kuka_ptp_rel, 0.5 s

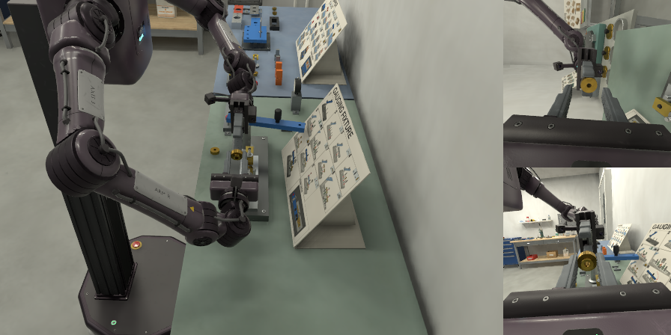R joints 33 69 -84 88 21 79 -121, 381 -203 1085, 0 98 18, 100 0 0, 28. L joints 48 35 -84 104 -16 13 135, 381 -153 1098, -2 -97 -23, 2 22 -97, 46. Torso joints 902. Base. Camera 421 -1049 1754, 0 77 -64, 100 2 3

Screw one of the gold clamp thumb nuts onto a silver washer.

R: PTP_REL {A1 -1.91, A2 -0.64, A3 2.22, A4 -0.62, A5 1.16, A6 0.98, A7 1.77}
R: GRIP(0.0)
L: PTP_REL {A1 -0.68, A2 -0.37, A3 0.20, A4 -0.17, A5 0.72, A6 -0.27, A7 0.49}
